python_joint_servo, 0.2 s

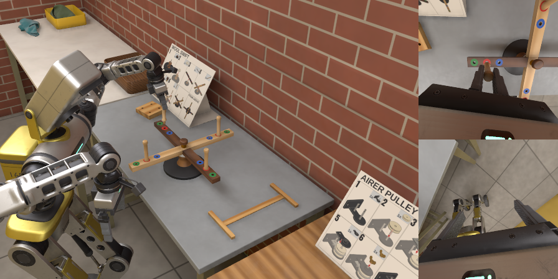R joints -9 122 34 115 -51 95 -140, 322 -297 285, 0 0 -100, 0 -100 0, 110. L joints 77 100 -51 118 97 -104 45, 308 455 217, 17 8 -98, 44 -90 0, 19. Torso joints 357. Base. Camera 645 -1078 1093, -8 83 -56, 100 10 1
right.servo_j([-0.150, 2.137, 0.601, 2.013, -0.888, 1.659, -2.450])
right.gripper.move(0.110)
left.servo_j([1.349, 1.741, -0.896, 2.057, 1.685, -1.821, 0.792])
left.gripper.move(0.019)
torso.move(0.357)
base.move(0.000, 0.000, 0.000)

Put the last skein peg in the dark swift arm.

left.servo_j([1.343, 1.749, -0.906, 2.063, 1.682, -1.804, 0.791])
left.gripper.move(0.000)
